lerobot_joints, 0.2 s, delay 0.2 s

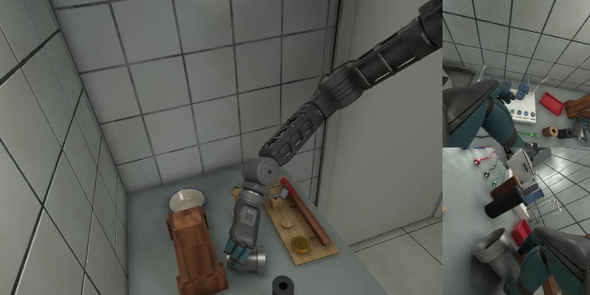R joints 31 40 -51 77 77 -27 -66, 618 -209 39, 45 -3 -89, 37 92 16, 30, tips 16 15 124, 15 76 126, 6 44 71, -10 40 63. L joints 34 50 -13 114 69 -90 71, 526 250 382, -10 -67 -74, -88 -29 38, 96, tips 15 12 123, 21 -106 124, 4 -106 125, -13 -107 122. Torso joints 534. Base. Camera 713 205 648, -19 -81 -55, -95 29 -10
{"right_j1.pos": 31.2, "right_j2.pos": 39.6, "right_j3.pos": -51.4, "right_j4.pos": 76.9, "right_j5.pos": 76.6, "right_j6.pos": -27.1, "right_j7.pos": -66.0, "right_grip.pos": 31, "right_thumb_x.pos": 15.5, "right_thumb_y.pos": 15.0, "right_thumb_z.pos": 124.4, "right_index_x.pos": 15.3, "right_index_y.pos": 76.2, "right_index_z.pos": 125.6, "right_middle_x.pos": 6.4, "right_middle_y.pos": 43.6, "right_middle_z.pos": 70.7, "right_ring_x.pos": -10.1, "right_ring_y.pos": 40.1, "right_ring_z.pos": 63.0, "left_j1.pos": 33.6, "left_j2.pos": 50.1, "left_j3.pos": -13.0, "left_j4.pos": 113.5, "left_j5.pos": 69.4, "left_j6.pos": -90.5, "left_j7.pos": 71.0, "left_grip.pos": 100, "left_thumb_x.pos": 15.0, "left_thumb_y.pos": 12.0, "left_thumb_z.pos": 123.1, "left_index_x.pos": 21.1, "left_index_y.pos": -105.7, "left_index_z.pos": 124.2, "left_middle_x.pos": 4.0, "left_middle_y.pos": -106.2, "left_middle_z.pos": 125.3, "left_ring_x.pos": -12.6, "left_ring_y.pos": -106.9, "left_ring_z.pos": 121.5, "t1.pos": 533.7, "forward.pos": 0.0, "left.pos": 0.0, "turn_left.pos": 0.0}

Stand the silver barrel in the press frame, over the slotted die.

{"right_j1.pos": 33.7, "right_j2.pos": 43.7, "right_j3.pos": -52.1, "right_j4.pos": 89.0, "right_j5.pos": 59.8, "right_j6.pos": -37.4, "right_j7.pos": -45.5, "right_grip.pos": 15, "right_thumb_x.pos": 15.5, "right_thumb_y.pos": 28.0, "right_thumb_z.pos": 122.4, "right_index_x.pos": 16.1, "right_index_y.pos": 63.5, "right_index_z.pos": 123.5, "right_middle_x.pos": 6.4, "right_middle_y.pos": 43.6, "right_middle_z.pos": 66.7, "right_ring_x.pos": -10.1, "right_ring_y.pos": 40.1, "right_ring_z.pos": 58.8, "left_j1.pos": 33.7, "left_j2.pos": 50.1, "left_j3.pos": -13.1, "left_j4.pos": 113.5, "left_j5.pos": 69.4, "left_j6.pos": -90.5, "left_j7.pos": 71.0, "left_grip.pos": 100, "left_thumb_x.pos": 15.0, "left_thumb_y.pos": 12.0, "left_thumb_z.pos": 123.1, "left_index_x.pos": 21.1, "left_index_y.pos": -105.6, "left_index_z.pos": 124.2, "left_middle_x.pos": 4.0, "left_middle_y.pos": -106.2, "left_middle_z.pos": 125.3, "left_ring_x.pos": -12.6, "left_ring_y.pos": -106.9, "left_ring_z.pos": 121.5, "t1.pos": 533.9, "forward.pos": 0.0, "left.pos": 0.0, "turn_left.pos": 0.0}
